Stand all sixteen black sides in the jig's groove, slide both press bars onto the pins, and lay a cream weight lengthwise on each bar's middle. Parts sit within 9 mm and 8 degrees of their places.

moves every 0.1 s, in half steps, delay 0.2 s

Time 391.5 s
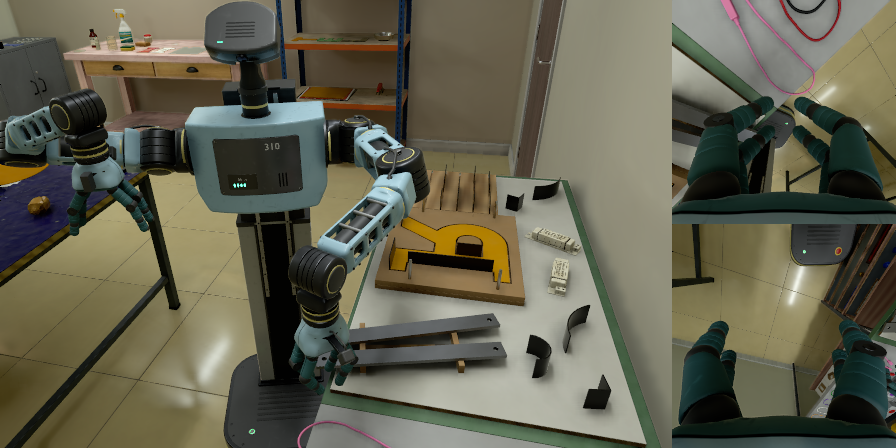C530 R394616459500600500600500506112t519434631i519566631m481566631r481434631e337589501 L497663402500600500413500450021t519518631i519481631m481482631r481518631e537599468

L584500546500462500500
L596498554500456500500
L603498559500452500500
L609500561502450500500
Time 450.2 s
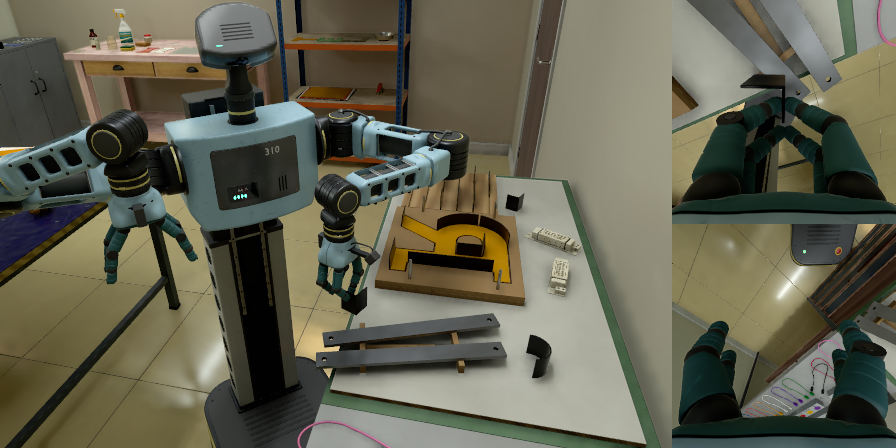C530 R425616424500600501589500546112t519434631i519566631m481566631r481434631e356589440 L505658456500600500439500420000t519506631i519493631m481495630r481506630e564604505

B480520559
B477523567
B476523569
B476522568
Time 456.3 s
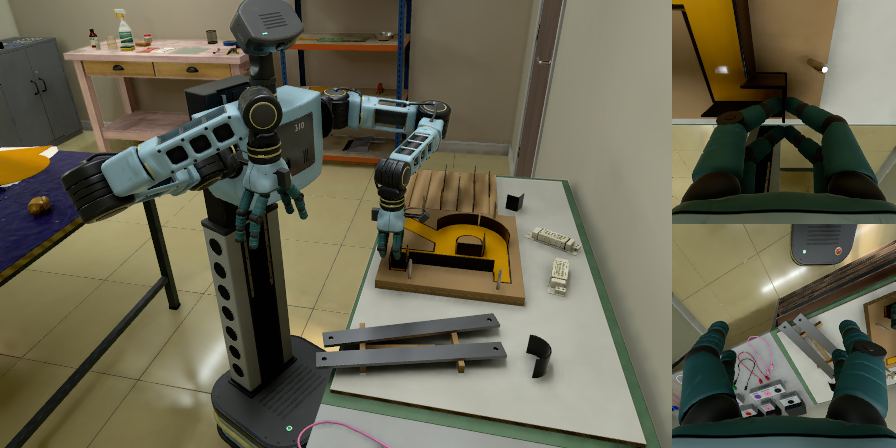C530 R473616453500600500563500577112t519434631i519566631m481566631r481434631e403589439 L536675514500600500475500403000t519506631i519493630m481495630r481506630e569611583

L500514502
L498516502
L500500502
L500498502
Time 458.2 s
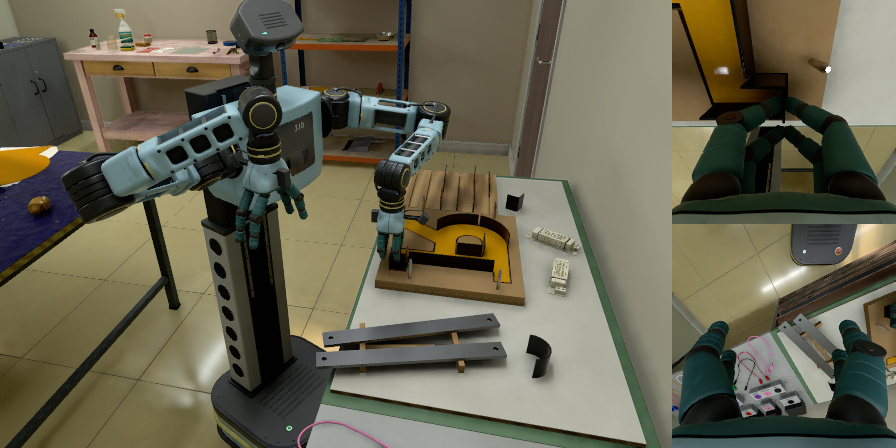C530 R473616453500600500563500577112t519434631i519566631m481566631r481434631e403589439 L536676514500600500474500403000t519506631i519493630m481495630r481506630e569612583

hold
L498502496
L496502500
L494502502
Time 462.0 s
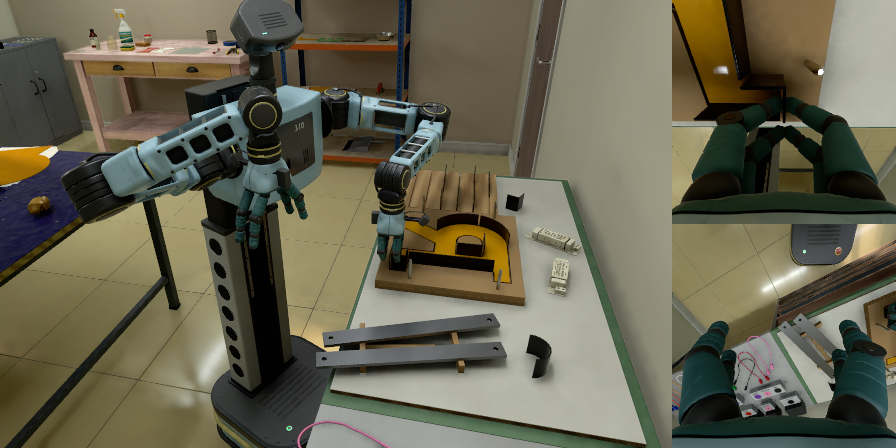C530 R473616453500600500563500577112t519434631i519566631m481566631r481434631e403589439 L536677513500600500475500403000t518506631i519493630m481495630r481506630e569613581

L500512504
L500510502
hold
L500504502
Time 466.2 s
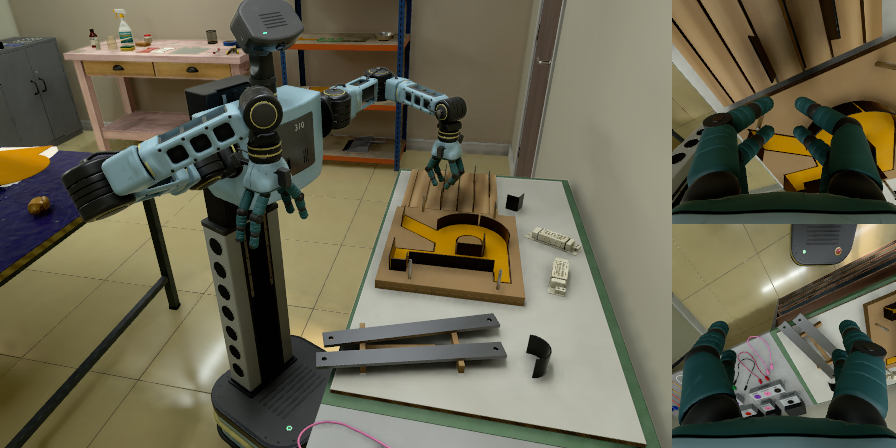C530 R473616453500600500563500577112t519434631i519566631m481566631r481434631e403588439 L586663596499600500582501442021t518519631i519481631m481481631r481519631e535603653

L558500599502458498500
L548502584500464498500
L537504566502474498500
L526504547502482498500
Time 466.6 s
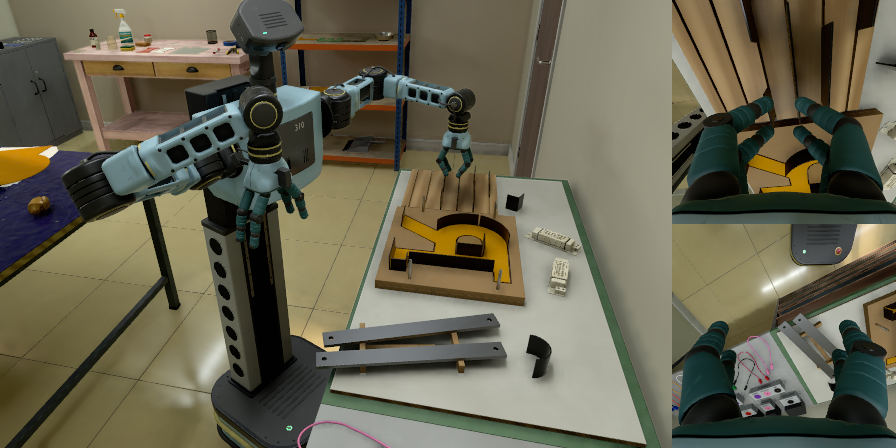C530 R473616453500600500563500577112t519434631i519566631m481566631r481434631e403588439 L597663613499600500593501464021t518519631i519481631m481481631r481519631e532604654

L515504529502488498500
L507504514
hold
hold
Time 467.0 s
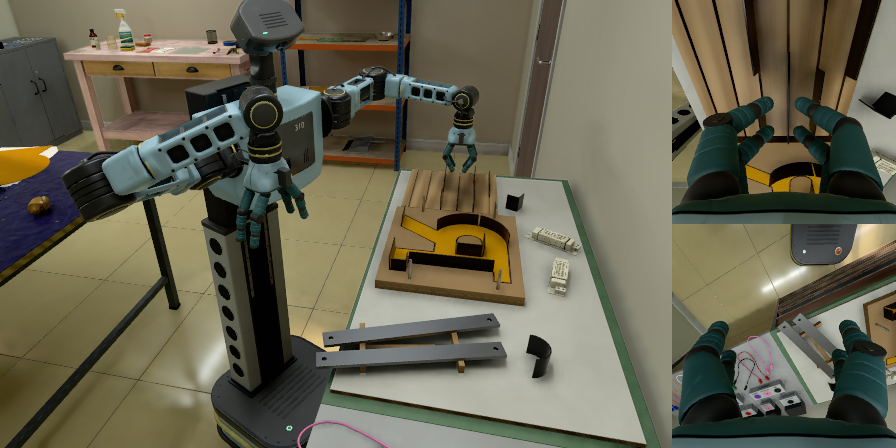C530 R473616453500600500563500577112t519434631i519566631m481566631r481434631e403588439 L601663621500600500597500475021t518519631i519481631m481481631r481519631e532604654

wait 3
L496500500
hold
L496498500
hold
hold
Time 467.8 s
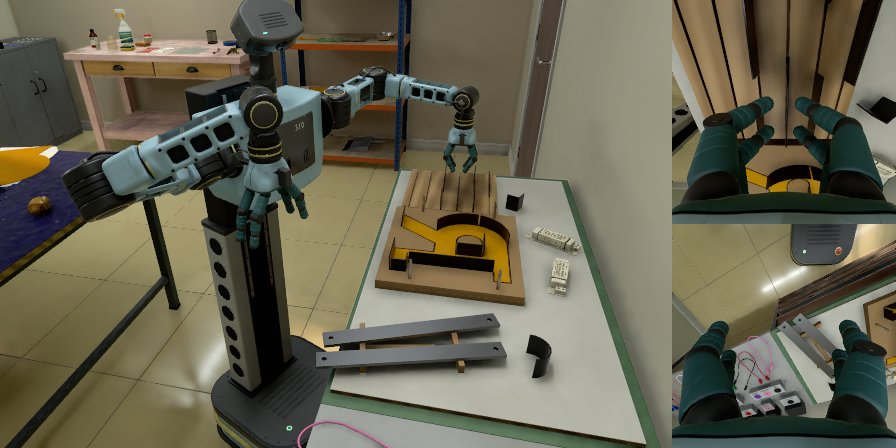C530 R473616453500600500563500577112t519434631i519566631m481566631r481434631e403588439 L601664621500600500597500475021t518519631i519481631m481481631r481519631e532604654

L496500508
L493504518
L488508538
L484512555
L480520579
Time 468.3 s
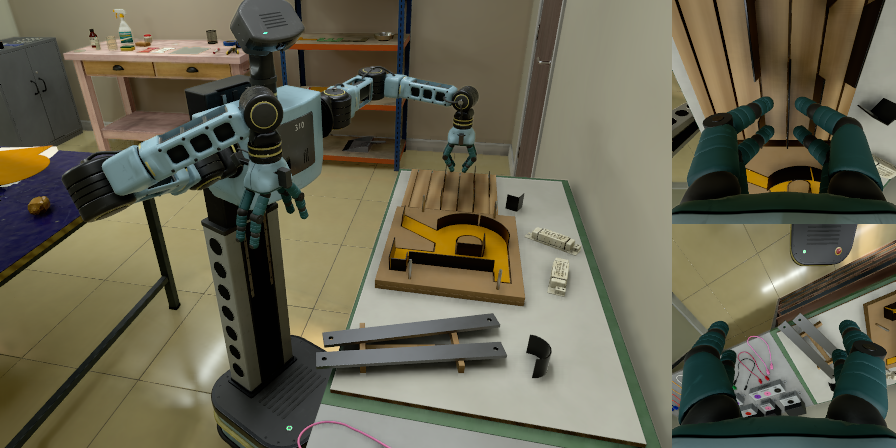C530 R473616453500600500563500577112t519434631i519566631m481566631r481434631e403588439 L601665624500600500597500475021t518519631i519481631m481481631r481519631e531603655

L476528595e457502518
L476540595e459506516
L478550583
L486556555
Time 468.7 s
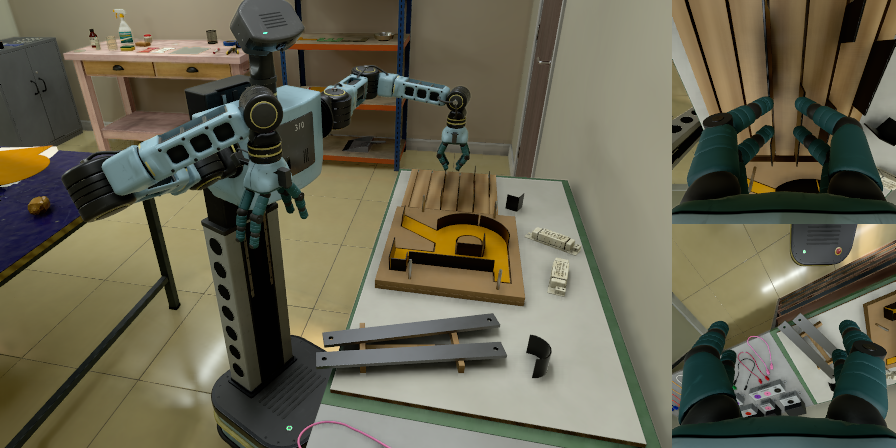C530 R473616453500600500563500577112t519434631i519566631m481566631r481434631e403588439 L598669637500600500597500475021t518519631i519481631m481481631r481519631e524603658

L491556530t500495500i500504500m500505500r500496500
L495546512
L496532504t500495500i500504500m500505500
L498518500t500495500i500504500m500505500r500496500
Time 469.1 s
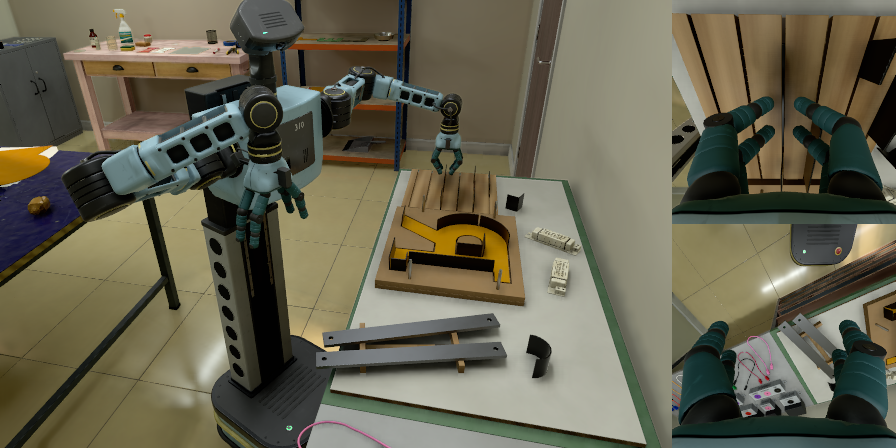C530 R473616453500600500563500577112t519434631i519566631m481566631r481434631e403588439 L596678644500600500597500475015t518515631i519484631m481484631r481517631e523604658

Lt500495500i500504500m500505500r500496500
Lt500495500i500504500m500505500r500496500
Lt500495500i500504500m500505500r500496500
Lt500495500i500504500m500505500r500496500
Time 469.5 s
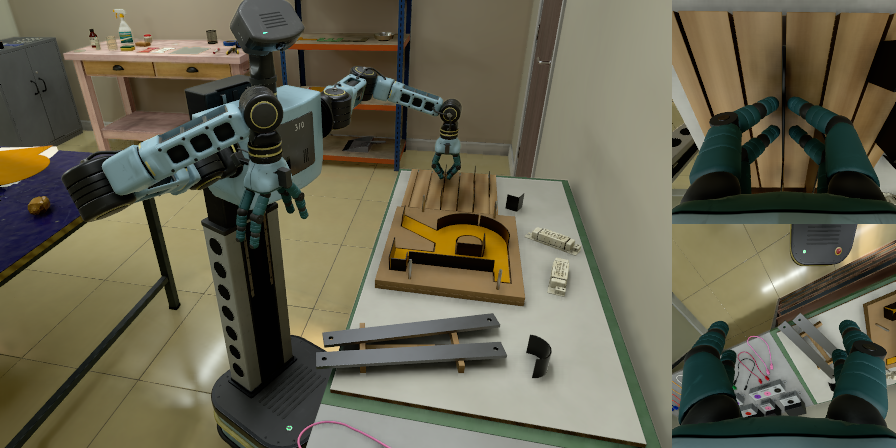C530 R473616453500600500563500577112t519434631i519566631m481566631r481434631e403588439 L596680644500600500597500475005t518510631i519488631m481489631r481512631e524604658

Lt500496500i500504500m500505500r500496500
Lt500500499i500504500m500500499r500496500
Lt500501499i500499500m500500499r500496500
Lt500497499i500502499m500504499r500499500
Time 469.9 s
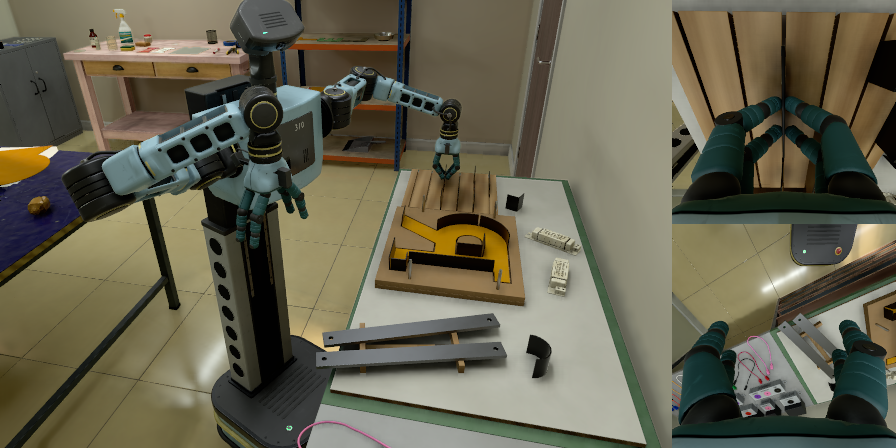C530 R473616453500600500563500577112t519434631i519566631m481566631r481434631e403588439 L596680644500600500597500475000t518507632i519491631m481491632r481509631e524604658

Lt500492497i500509496m500512496r500493497
L498494500t500487495i500516492m500518492r500486493
L496486500t500486493i500520490m500521489r500482490
L496474500
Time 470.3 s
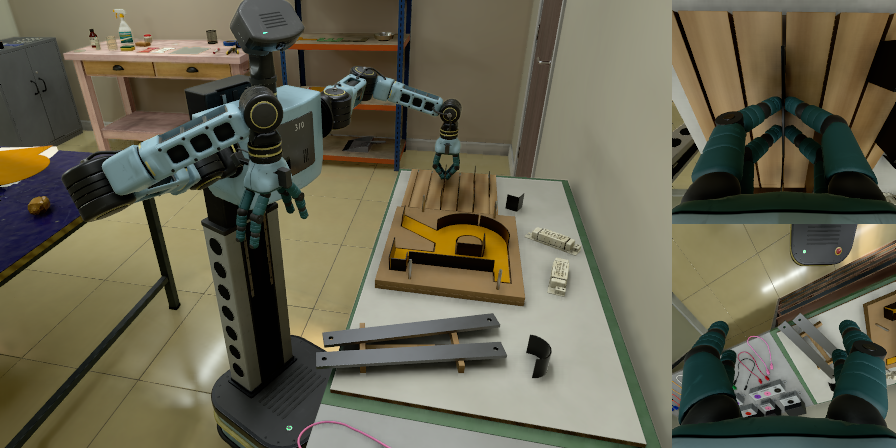C530 R473616453500600500563500577112t519434631i519566631m481566631r481434631e403588439 L596680644500600500597500475000t518506631i519492631m481493632r481507631e524604658

L498462500
L498446500i500518491
L498428500e490500504
L494418494500496500500
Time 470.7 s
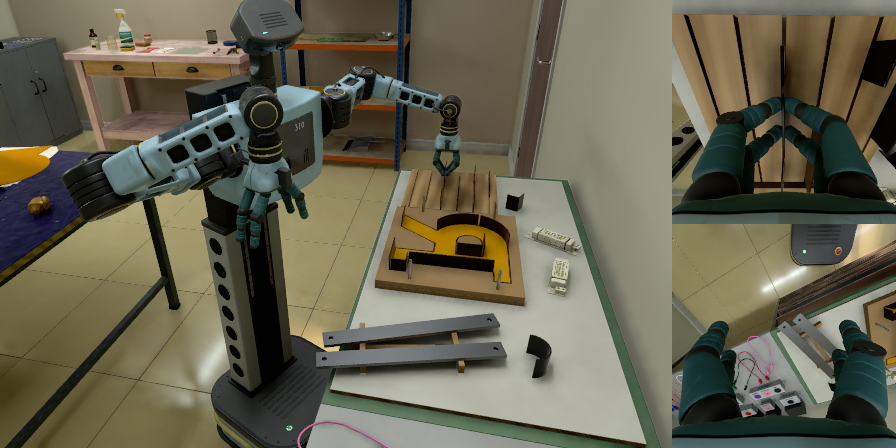C530 R473616453500600500563500577112t519434631i519566631m481566631r481434631e403588439 L596675644500600500597500475000t518506631i519492631m481493631r481507630e522603658

L489418479500492500500
L478428453500482500500
L465446424500472502500
L454464402500462502500e490500504
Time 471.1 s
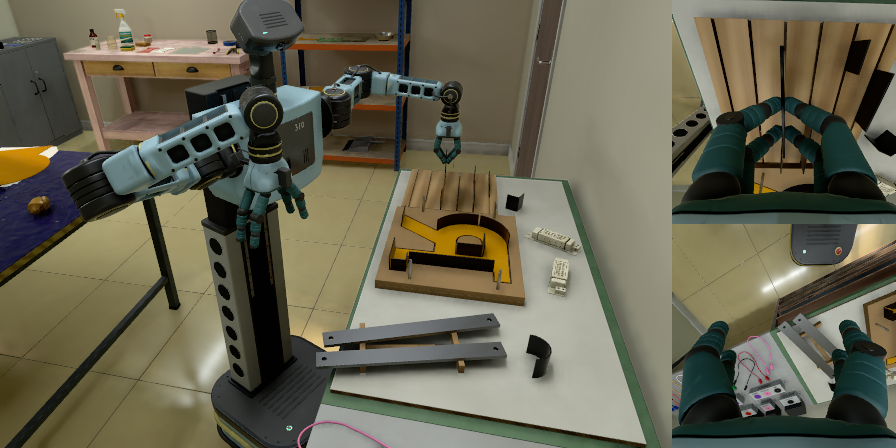C530 R473616453500600500563500577112t519434631i519566631m481566631r481434631e403588439 L595662641500600500598500479000t518506631i519492631m481493631r481507630e520603659

L447480386500456500500e500506500
L445490379498452500500
L444498375498450500500
L444500375498450502500
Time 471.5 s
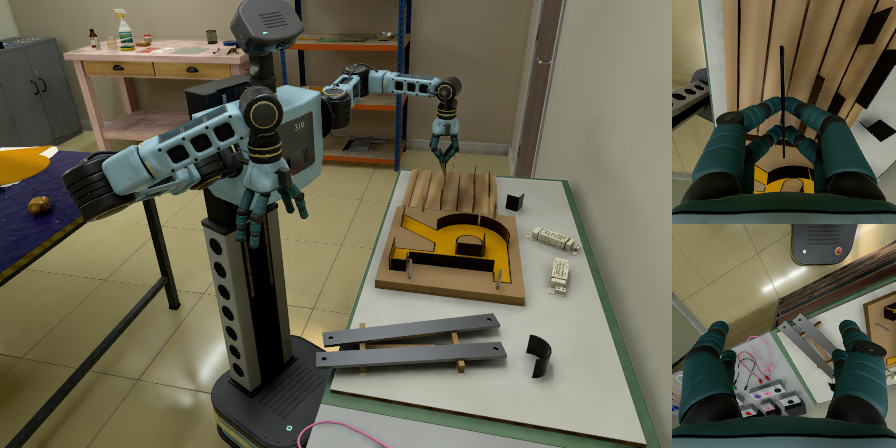C530 R473616453500600500563500577112t519434631i519566631m481566631r481434631e403588439 L588658624501600501600499502000t518506631i519492631m481493631r481507630e519603659

L444500373498450502500
L444500373498452502500e549504484
L444500375498452502500e557506479
L444504375498452500500e567508471
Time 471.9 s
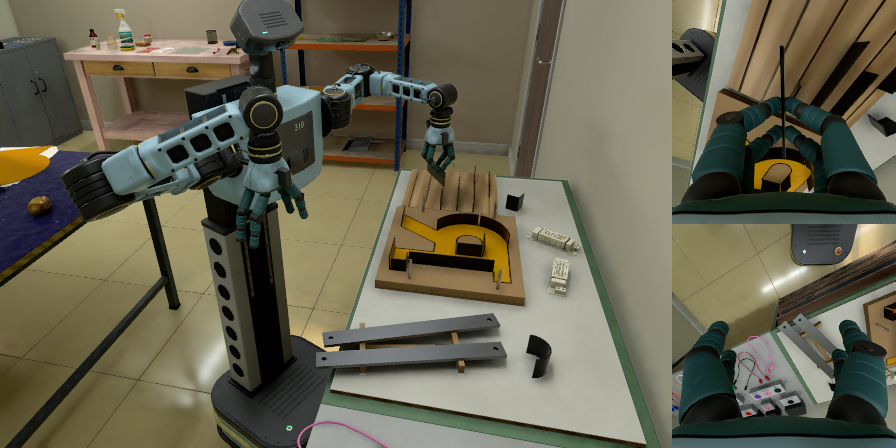C530 R473616453500600500563500577112t519434631i519566631m481566631r481434631e403588439 L579658604500600501596499529000t518506631i519492631m481493631r481507630e525602658

L443508377498452500500
L445520383498454500500
L453534398498460502500
L463550424498470502500m500521488r500484491
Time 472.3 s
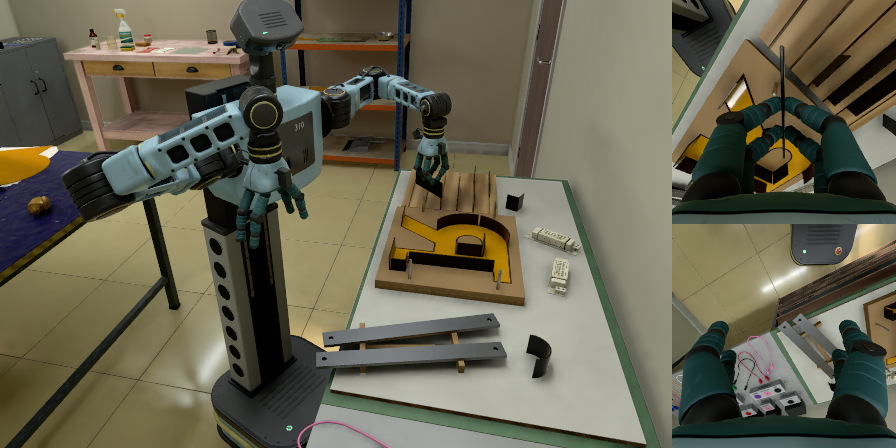C530 R473616453500600500563500577112t519434631i519566631m481566631r481434631e403588439 L571659584501600501585499553000t518506631i519492631m481493631r481507630e536603652

L476564455498482502500
L487566479
L492556494
L496540500
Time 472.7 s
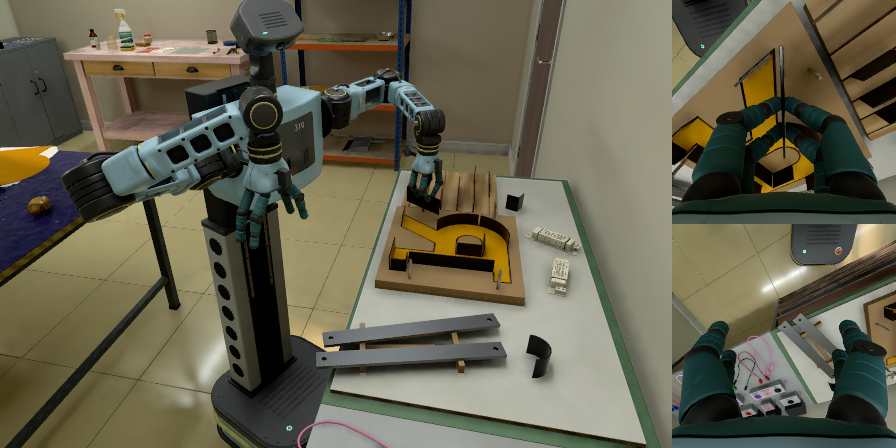C530 R473616453500600500563500577112t519434631i519566631m481566631r481434631e403588439 L566668575500600501577500564000t518506631i519492631m481493631r481507630e544604647

L498524500
hold
hold
hold
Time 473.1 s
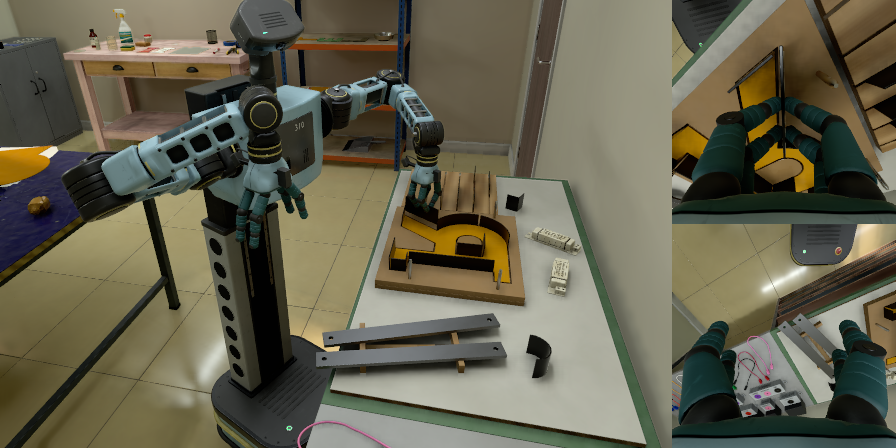C530 R473616453500600500563500577112t519434631i519566631m481566631r481434631e403588439 L566674574500600500577500564000t518506631i519492631m481493631r481507630e545604646

hold
L496500500
L494502496500502500500
L494504492500504500500
L493504488
L493506488500504500500
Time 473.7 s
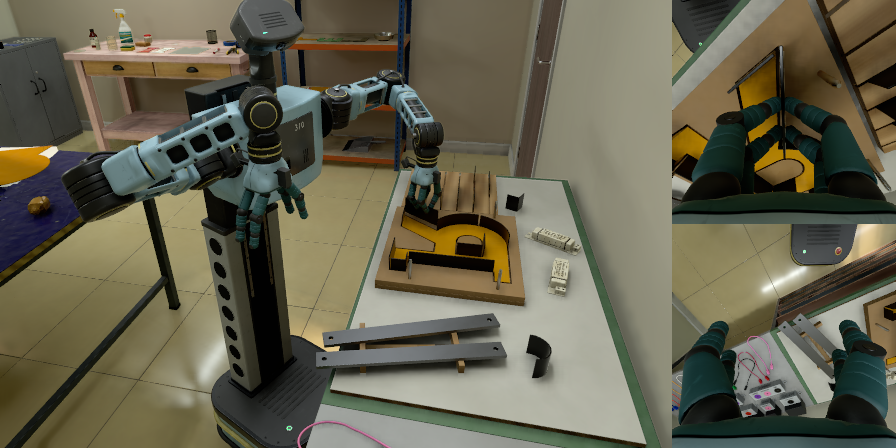C530 R473616453500600500563500577112t519434631i519566631m481566631r481434631e403588439 L566674574500600500577500563000t518506631i519492631m481493631r481507630e545605646

L494508492
L496510496
L498512500
L498514502
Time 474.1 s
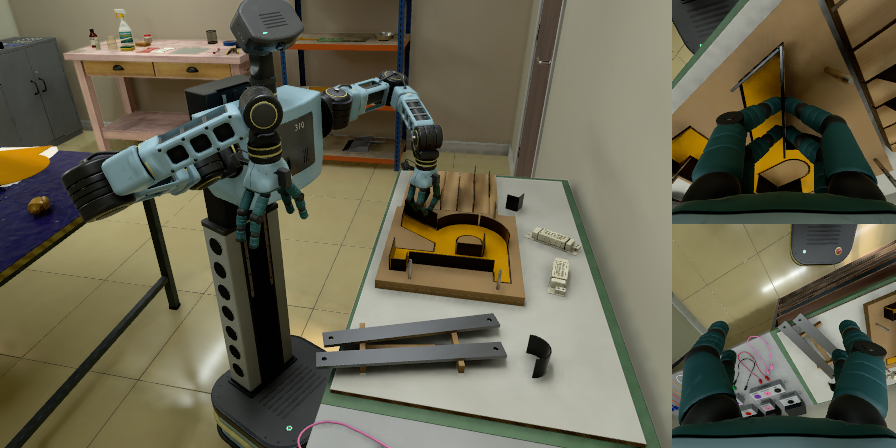C530 R473616453500600500563500577112t519434631i519566631m481566631r481434631e403588439 L565675572500600501578500562000t518506631i519492631m481493631r481507630e547605645

L498514502
L498514502
L498514500
L498514500
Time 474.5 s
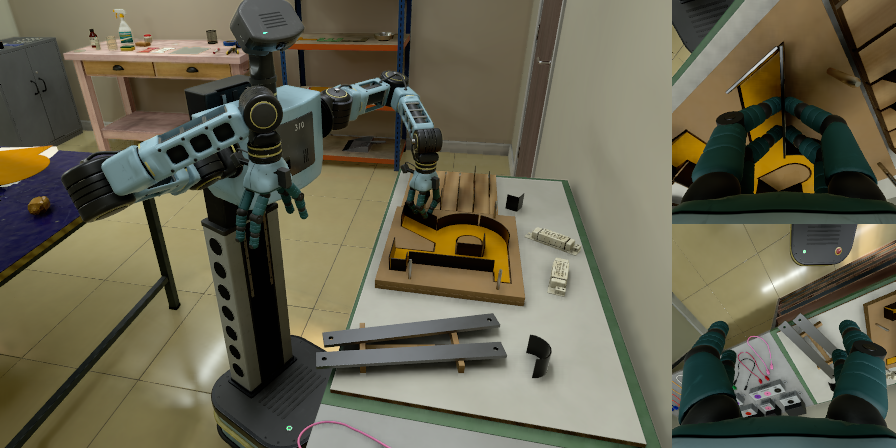C530 R473616453500600500563500577112t519434631i519566631m481566631r481434631e403588439 L565678572500600501579500562000t518506631i519492631m481493631r481507630e547605644

hold
hold
L500502502
hold
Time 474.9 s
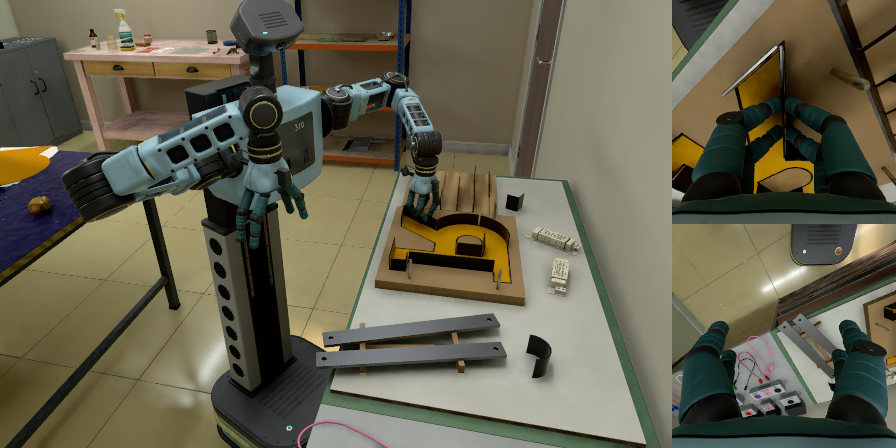C530 R473616453500600500563500577112t519434631i519566631m481566631r481434631e403588439 L565680572500600500579500562000t519506631i519492631m481493631r481507630e548606644

hold
Lt500490495i500514493m500516492r500488494
Lt500497498i500505498m500505497r500496498
Lt500501500i500499500m500499500r500501500
Lt500503500i500497500m500497500r500503500
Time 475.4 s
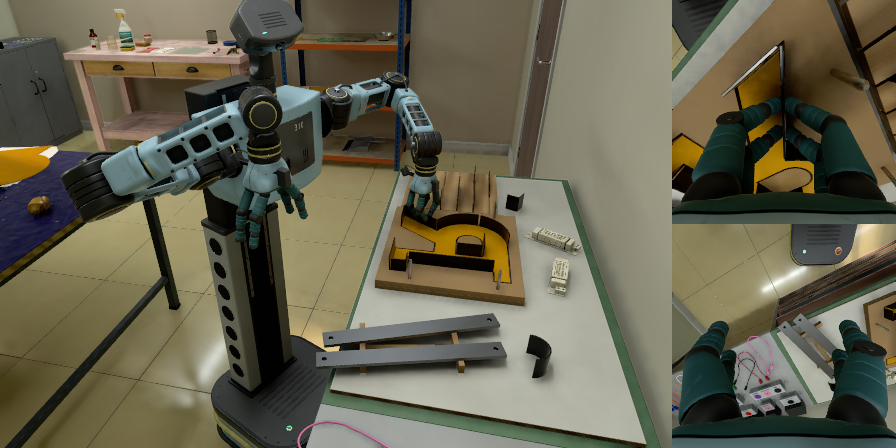C530 R473616453500600500563500577112t519434631i519566631m481566631r481434631e403588439 L565680572500600500579500562000t519506631i519492631m481493631r481508630e548606644

Lt500505500i500495500m500495500r500505500
Lt500509500i500492500m500492500r500508500
Lt500507500i500495500r500506500
Lm500496500r500503500
Lt500503500i500498500m500497500r500503500
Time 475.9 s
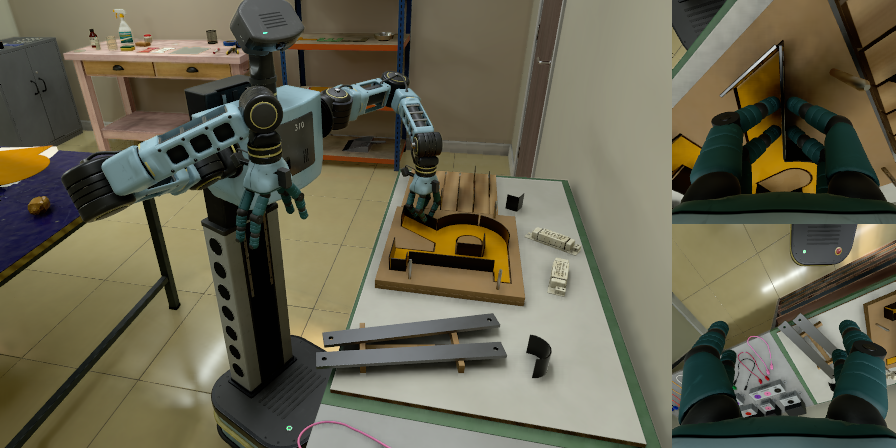C530 R473616453500600500563500577112t519434631i519566631m481566631r481434631e403588439 L565680572500600501579500562011t519513631i519486631m481487631r481514631e548606644

L498490500i500498500m500498500
L498480500t500503500i500497500m500497500r500503500
L498460502
L500442506500502500500
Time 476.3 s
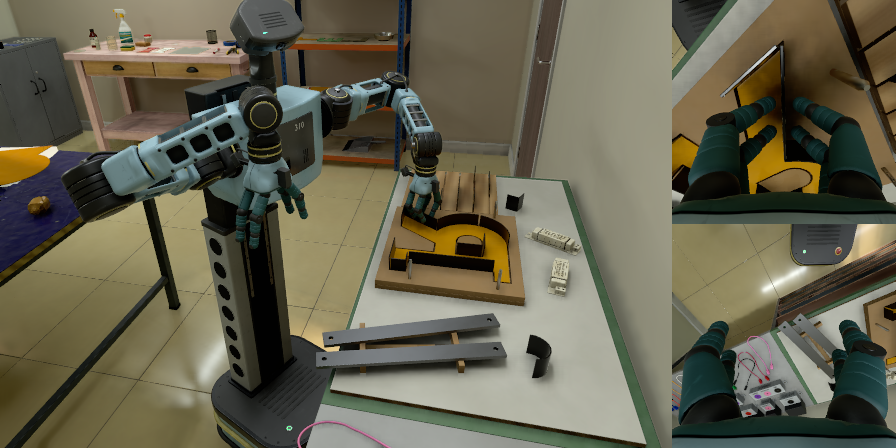C530 R473616453500600500563500577112t519434631i519566631m481566631r481434631e403588439 L565679572500600500579500562018t519517631i519483631m481483631r481517631e548606644

L511426521500508500500
L524422543500516500500
L543436572500526500500e446492544
L558454597500534500500e434496547
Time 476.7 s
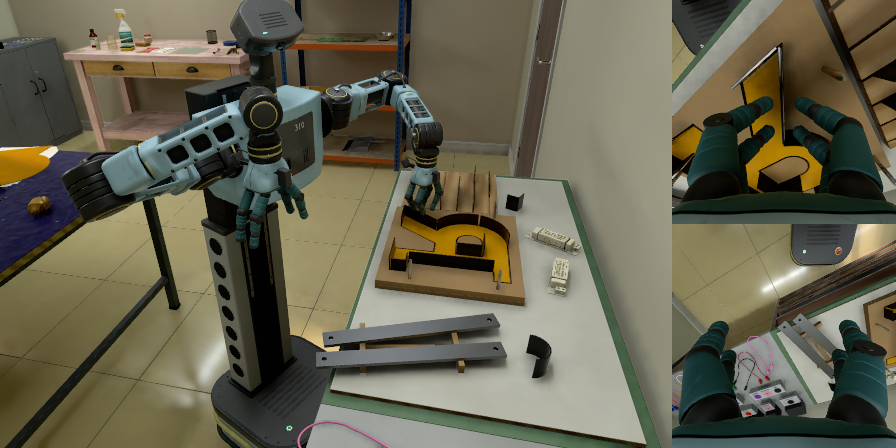C530 R473616453500600500563500577112t519434631i519566631m481566631r481434631e403588439 L566670574500600500580500560022t519519631i519481631m481481631r481518631e544604647

L569474613500540500500
L573488621500544500500
L574496625500544500500
L576498626500544498500
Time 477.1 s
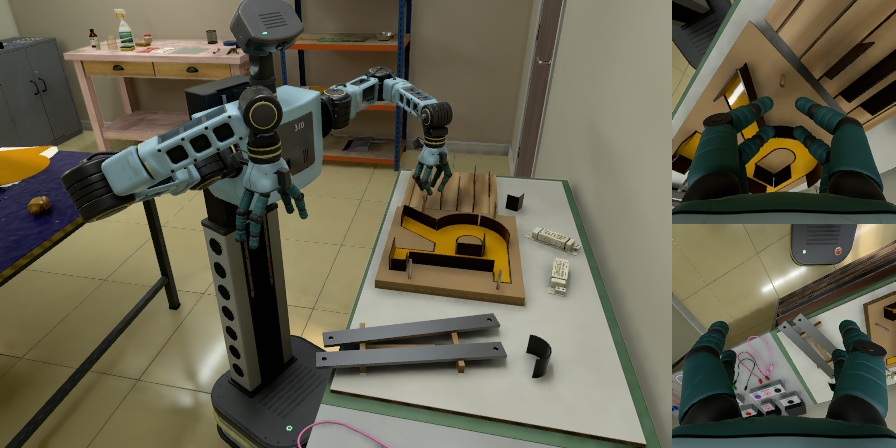C530 R473616453500600500563500577112t519434631i519566631m481566631r481434631e403588439 L576663589500600500590501544022t519519631i519481631m481481631r481519631e534603654

L576498626502544498500e473500513
L576498626502546498500e484502507
L576500628502546498500e496504502
L574500627502544498500e504502498
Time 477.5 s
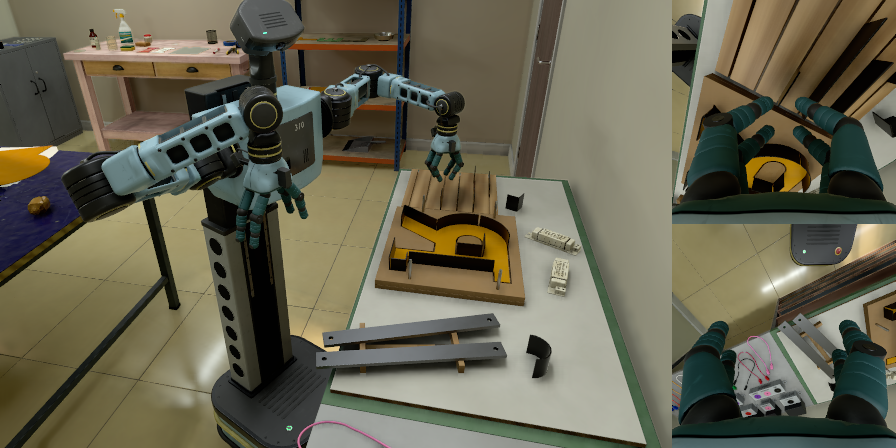C530 R473616453500600500563500577112t519434631i519566631m481566631r481434631e403588439 L588662608499600499598501521022t519519631i519481631m481481631r481519631e528602656

L573500623502542498500e512502495
L571500619502542498500e520504491
L563500605502538498500
L554502591502532498500
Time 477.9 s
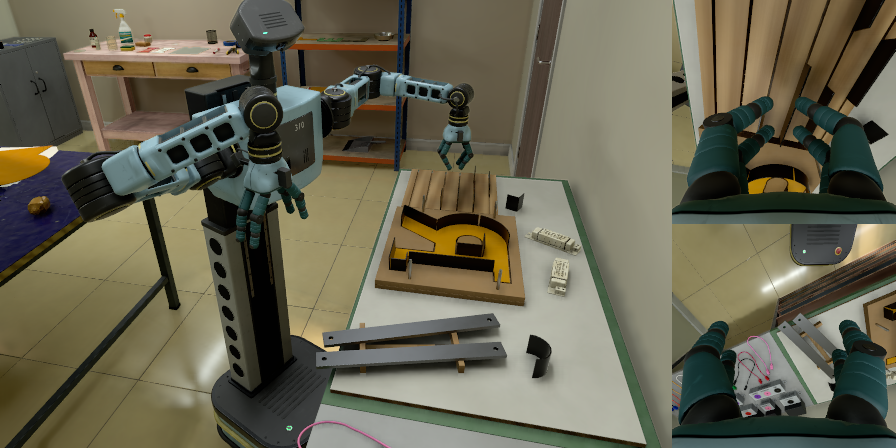C530 R473616453500600500563500577112t519434631i519566631m481566631r481434631e403588439 L600662629499600499600501496022t519519631i519481631m481481631r481519631e530603656

L539502568502524498500
L528504549502518498500
L517504529
L509504516502506498500
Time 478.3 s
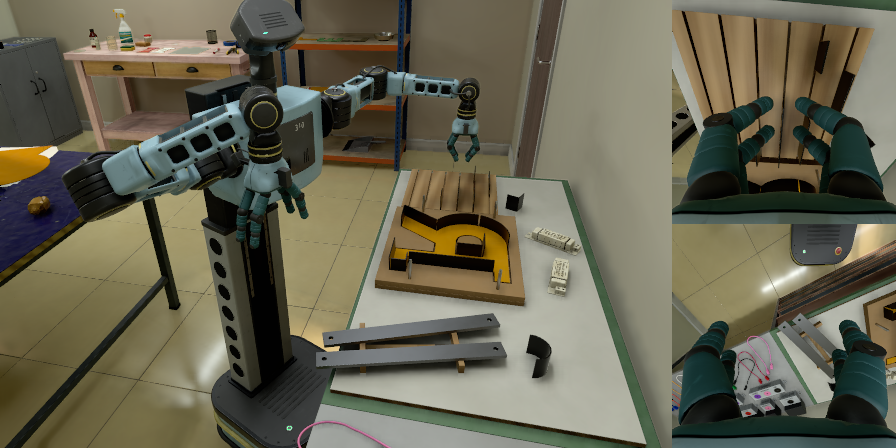C530 R473616453500600500563500577112t519434631i519566631m481566631r481434631e403588439 L609663643499600499598501479022t519519631i519481631m481481631r481519631e534603653

hold
hold
L498500500
hold
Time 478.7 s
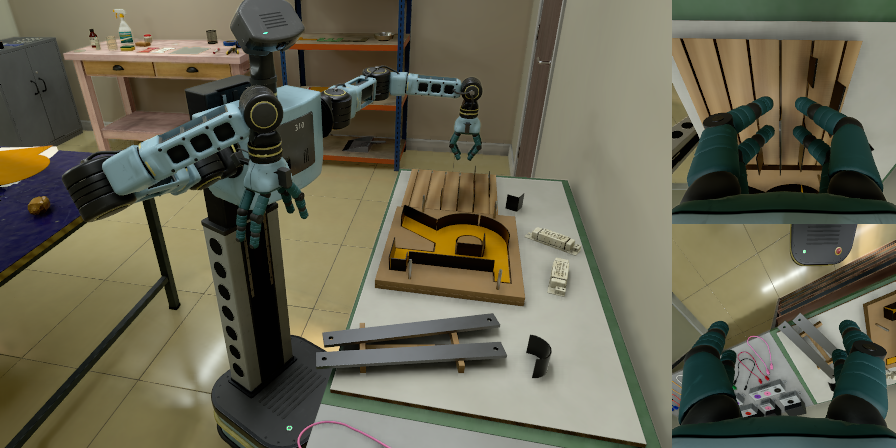C530 R473616453500600500563500577112t519434631i519566631m481566631r481434631e403588439 L611664645499600500597501475022t519519631i519481631m481481631r481519631e535603653

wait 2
L504502504
L514506509
L531514517
L547524524
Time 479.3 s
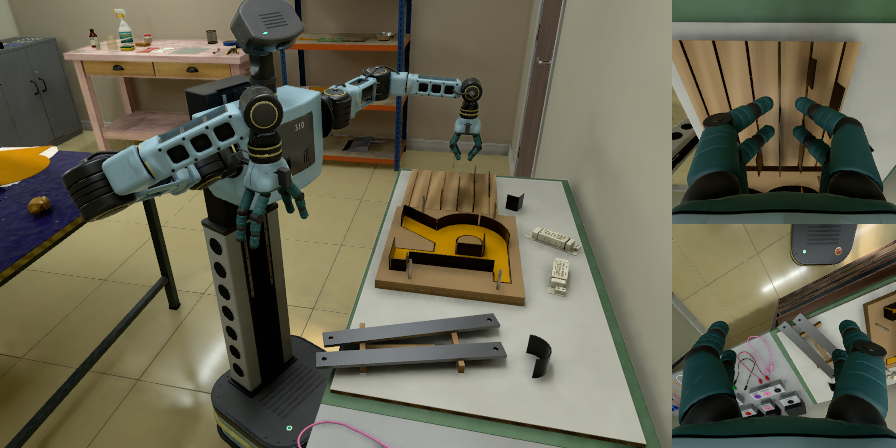C530 R473616453500600500563500577112t519434631i519566631m481566631r481434631e403588439 L612664646499600500597500475022t519519631i519481631m481481631r481519631e536603652

L557542529
L559558529
L543564522
L523560513t500496500i500505500m500505500r500496500
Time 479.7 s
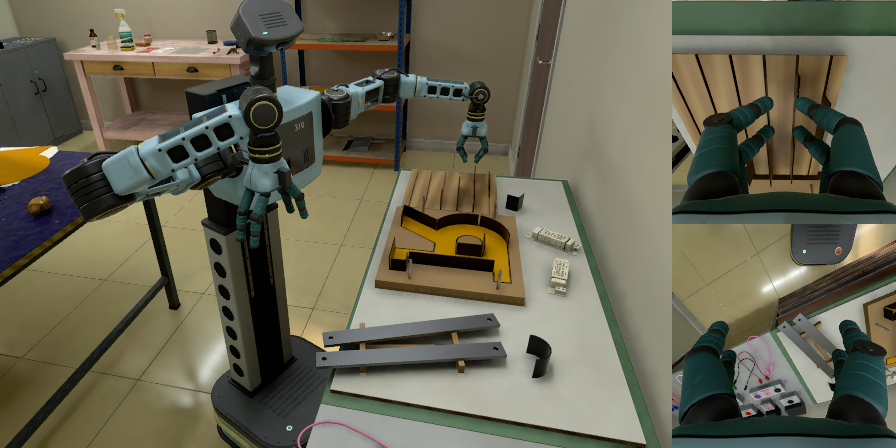C530 R473616453500600500563500577112t519434631i519566631m481566631r481434631e403588439 L620670650499600499597501475022t519519631i519481631m481481631r481519631e545605646

L508548506
L500532504t500496500i500505500m500505500
L498518502t500496500i500505500m500505500r500496500
Lt500496500i500505500m500505500r500496500
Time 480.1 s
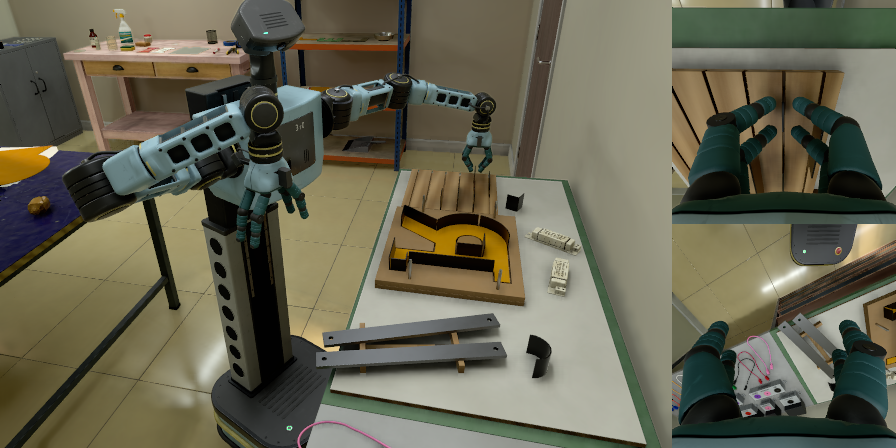C530 R473616453500600500563500577112t519434631i519566631m481566631r481434631e403588439 L624679652499600500597501475014t519515631i519485631m481485631r481515631e550607642

Lt500496500i500505500m500505500
Lt500496500i500505500m500505500r500496500
Lt500496500i500505500m500505500r500496500
Lt500496500i500505500m500505500
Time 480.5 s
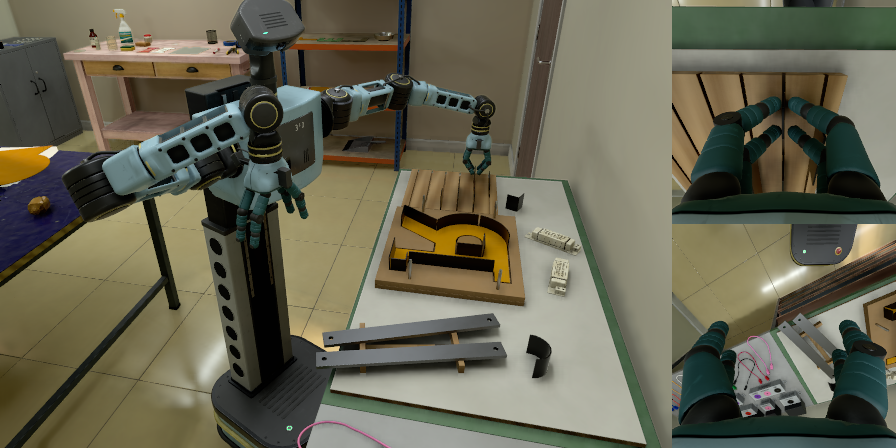C530 R473616453500600500563500577112t519434631i519566631m481566631r481434631e403588439 L624680652500600500597500475004t519511631i519491631m481491631r481511631e550607642

Lt500499500i500501500r500496500
Lt500497498i500506497m500506497r500495498
Lt500492496i500513493m500513493r500488494
Lt500488494i500520489m500519489r500482490
Li500518490
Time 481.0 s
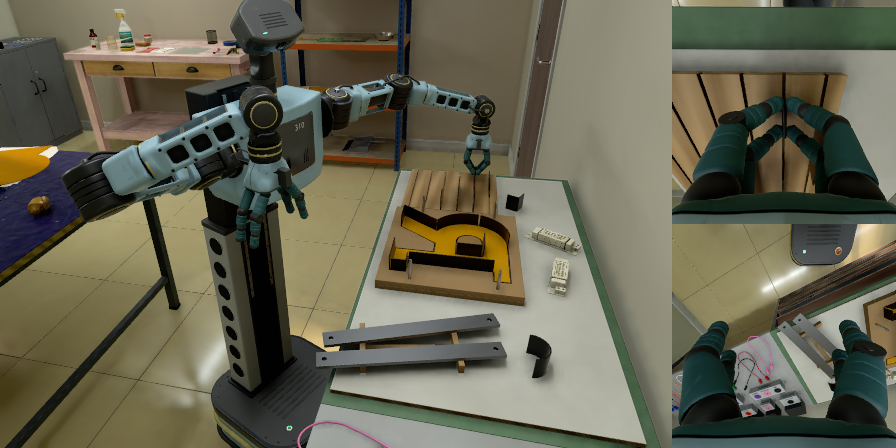C530 R473616453500600500563500577112t519434631i519566631m481566631r481434631e403588439 L624680652500600500597500475000t519509631i519493631m481494632r481509631e550607642

L496490500
L496480500
L498464500
L498450500
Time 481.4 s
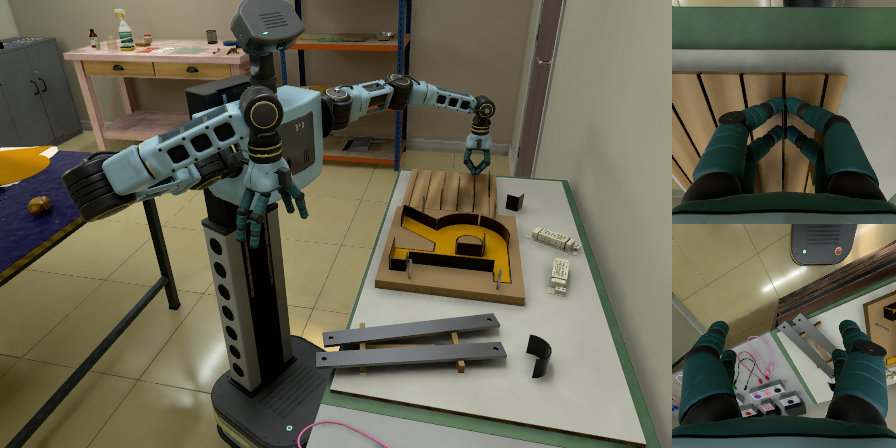C530 R473616453500600500563500577112t519434631i519566631m481566631r481434631e403588439 L624680652500600500597500475000t519508630i519494630m481495631r481508630e550607642

L498432500
L496416498
L487414479
L476420457
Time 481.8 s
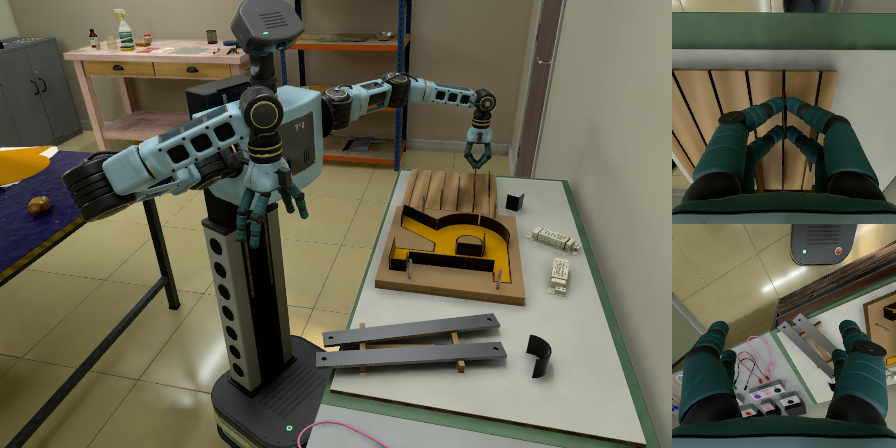C530 R473616453500600500563500577112t519434631i519566631m481566631r481434631e403588439 L624672652500600500597500475000t519508630i519494630m481495631r481508630e548605644

L461440424
L449458398
L439476377e467500527
L434490367e473502521
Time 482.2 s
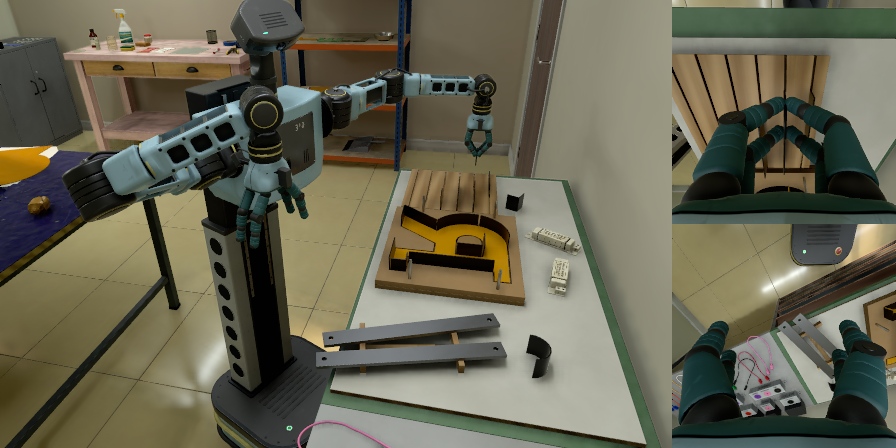C530 R473616453500600500563500577112t519434631i519566631m481566631r481434631e403588439 L620660644500600500597500475000t519508630i519494630m481495631r481508630e543603648

L432496363e483504513
L432500361e494502504
L432500361e504502498
L432500361e514502491
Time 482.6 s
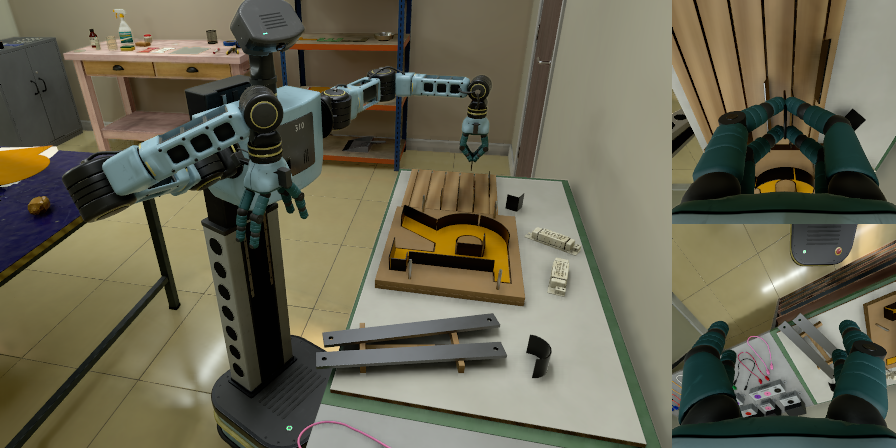C530 R473615453500600500563500577112t519434631i519566631m481566631r481434631e403588439 L611658623501600501597500475000t519508630i519494630m481495631r481508630e539604651

L432500361e523502485
L430500361
L430500361
L430500363
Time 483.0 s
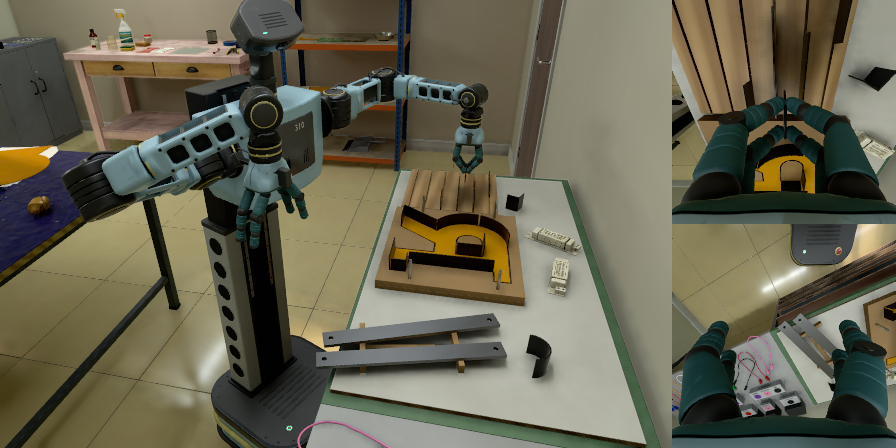C530 R473616453500600500563500577112t519434631i519566631m481566631r481434631e403588439 L601658601501600501597500475000t519508630i519494630m481495631r481508630e542604649

L432500363
L432500361
L432500361
L430502361
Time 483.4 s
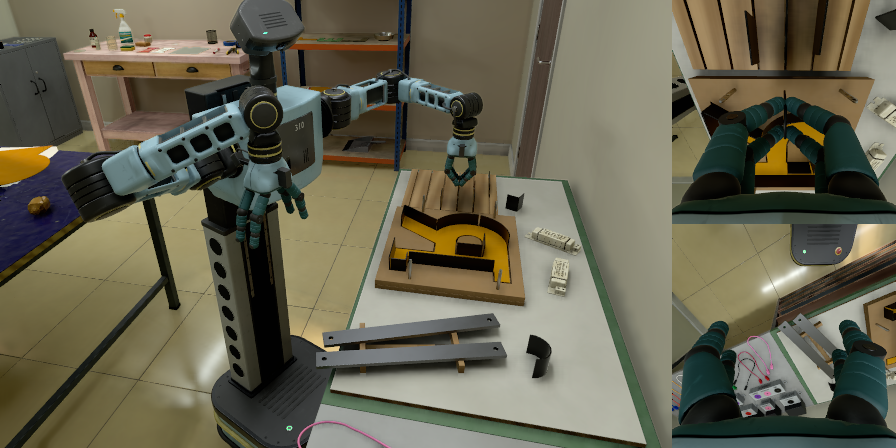C530 R473616453500600500563500577112t519434631i519566631m481566631r481434631e403588439 L590658579501600501597500475000t519508630i519494630m481495631r481508630e550604642

L430504363e566502409
L432506365e565502399
L438518375e555502398
L445534389
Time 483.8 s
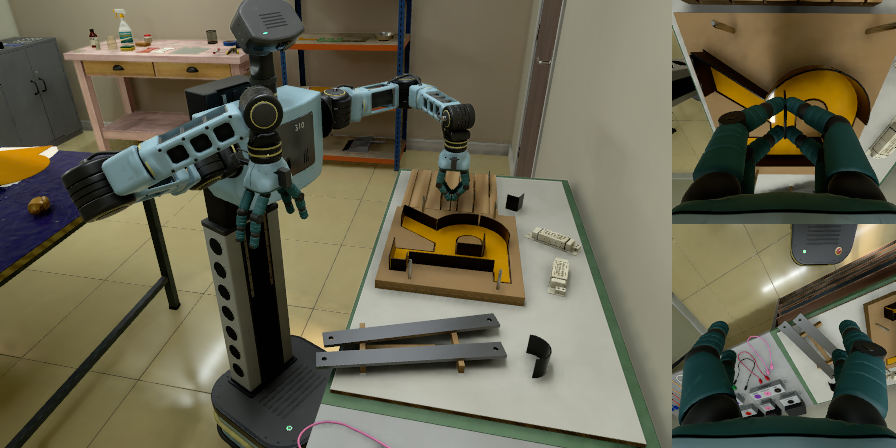C530 R473616453500600500563500577112t519434631i519566631m481566631r481434631e403588439 L580658556500600501597500475000t519508630i519494630m481495631r481508630e561605628

L459554422
L474568455
L487568481
L494556496
